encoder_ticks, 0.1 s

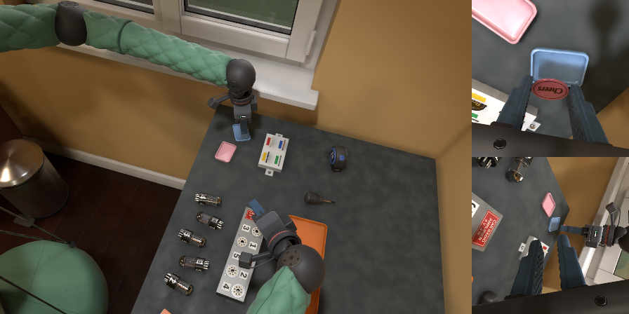R joints 13 65 -11 104 118 -65 6, 700 -443 168, 25 83 -50, -19 55 81, 16. L joints 72 7 -80 69 67 -82 26, 896 -164 59, 11 -8 -99, 57 82 0, 39. Torso joints 678. Camera 414 -652 906, 38 40 -83, 79 -61 6
2190,2786,1921,3234,3391,1304,2114,16,2866,2131,1132,2835,2813,1111,2341,39,678

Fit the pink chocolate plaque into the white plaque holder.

2296,2721,1859,3177,3347,1223,2114,16,2862,2144,1134,2881,2789,1161,2313,37,678
